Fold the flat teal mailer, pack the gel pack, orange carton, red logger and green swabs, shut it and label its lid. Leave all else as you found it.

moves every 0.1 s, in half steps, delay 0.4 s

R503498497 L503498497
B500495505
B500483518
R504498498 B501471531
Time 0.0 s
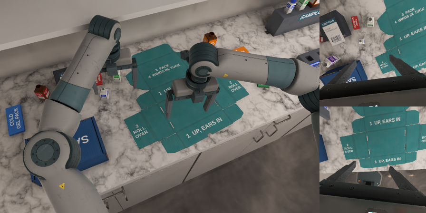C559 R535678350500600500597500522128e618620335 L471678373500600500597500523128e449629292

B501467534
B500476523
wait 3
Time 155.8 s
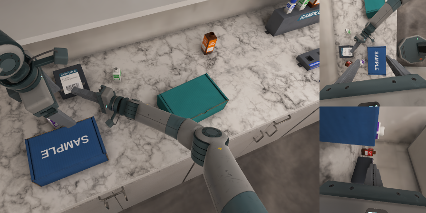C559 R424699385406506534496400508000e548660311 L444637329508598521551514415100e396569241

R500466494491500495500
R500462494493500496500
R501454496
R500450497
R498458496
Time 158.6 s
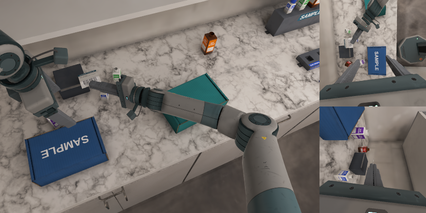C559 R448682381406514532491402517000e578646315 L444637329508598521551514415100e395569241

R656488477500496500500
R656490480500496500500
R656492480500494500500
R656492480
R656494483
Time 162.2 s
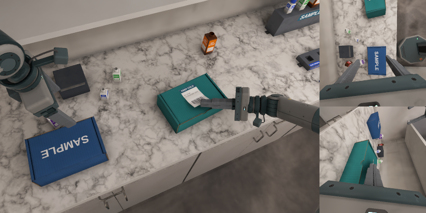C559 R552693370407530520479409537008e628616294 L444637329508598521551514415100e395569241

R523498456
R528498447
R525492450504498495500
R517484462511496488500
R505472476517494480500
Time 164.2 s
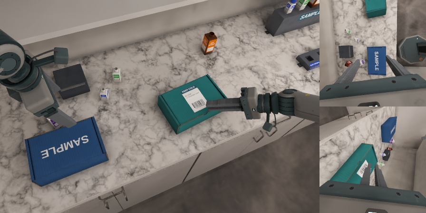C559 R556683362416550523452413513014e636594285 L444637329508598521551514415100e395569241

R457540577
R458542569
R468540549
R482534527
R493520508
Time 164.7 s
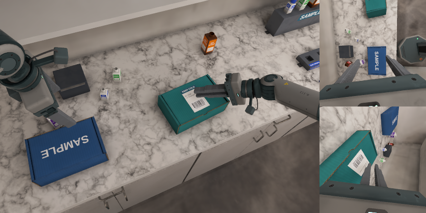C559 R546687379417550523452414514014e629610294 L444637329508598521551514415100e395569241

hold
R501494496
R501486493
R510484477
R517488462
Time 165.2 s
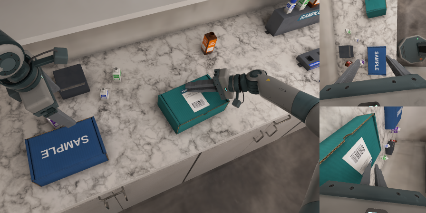C559 R540694389417550524452413514013e620621301 L444637329508598521551514415100e395569241

R519502463
R514512475
R505514488
R501508496
R500494497
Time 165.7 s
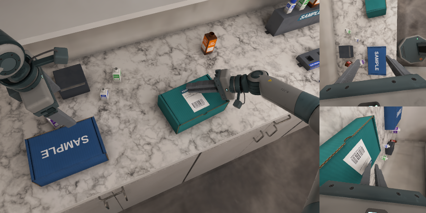C559 R541693387417550524452414514014e622619299 L444637329508598520551514415100e395569241

R500484494
R510482477
R519488460
R519502460
R511514475
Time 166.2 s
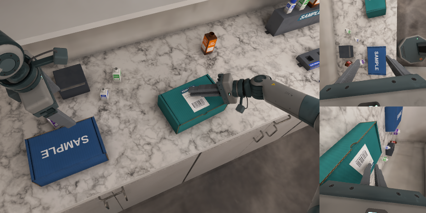C559 R543695384417550524452413514014e624618298 L444637329508598521551514415100e395569241

R502516489
R498510496
R500492497
R501482493
R510482477
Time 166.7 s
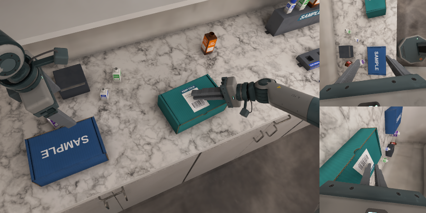C559 R546694379417550524452414514014e627615295 L444637329508598521551514415100e395569241

R519486463
R519502463
R511516475
R505518488
R500510494
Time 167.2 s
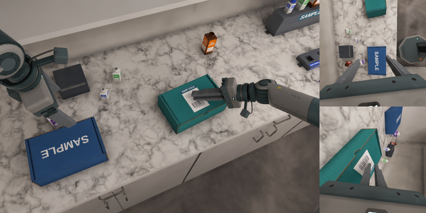C559 R546694379417550524452414515014e628613295 L444637329508598521551514415100e395569241

R500492497
R502482494
R510480479
R519486463
R517504462
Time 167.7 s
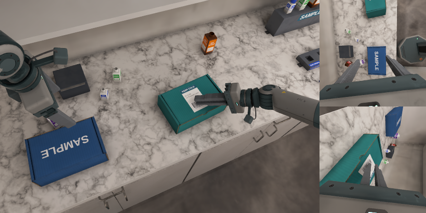C559 R548695374417550524452413514013e630611293 L444637329508598521551514415100e395569241

R510516474
R503518487
hold
R500490497
R500474497
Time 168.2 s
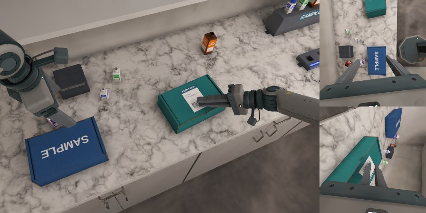C559 R551693371417550524452414514014e632607291 L444637329508598521551514415100e395569241

R501456493
R506442487
R510430479
R510428477
R507444480
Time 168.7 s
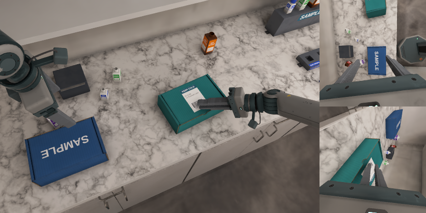C559 R551694370417550524452414514014e632607291 L444637329508598521551514415100e395569241

hold
hold
hold
hold
hold
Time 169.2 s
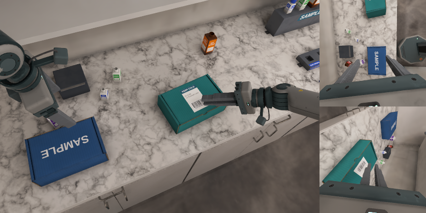C559 R553682366417551524452414514014e635596287 L444637329508598521551514415100e395569241

R510484477502500501540
R521470457500500500540
R530460441500500500540
R534456434500500500540
R534456431500500500534
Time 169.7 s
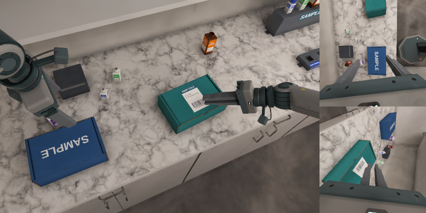C559 R553681366417550524452414514014e635595287 L444637329508598521551514415100e395569241

R531458437e518446455
R522470453
hold
hold
hold
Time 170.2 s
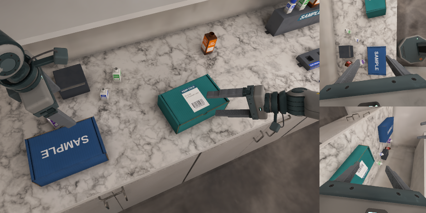C559 R558674356417550524452414514100e639584280 L444637329508598521551514415100e395569241

hold
hold
hold
hold
R500496497
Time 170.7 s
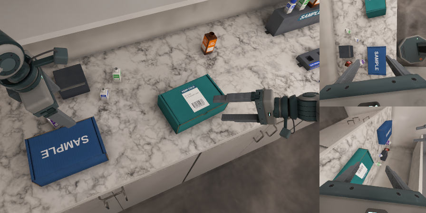C559 R561671351417550524452414515100e640579276 L444637329508598521551514415100e395569241

hold
hold
hold
hold
hold
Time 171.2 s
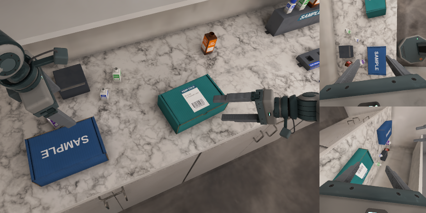C559 R561671351417550524452414515100e640579276 L444637329508598521551514415100e395569241

hold
hold
hold
hold
hold
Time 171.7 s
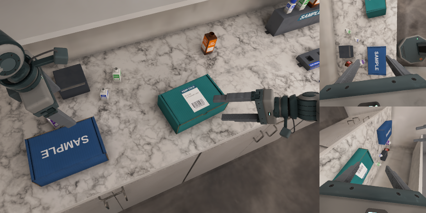C559 R561671351417550524452414515100e640579276 L444637329508598521551514415100e395569241

done
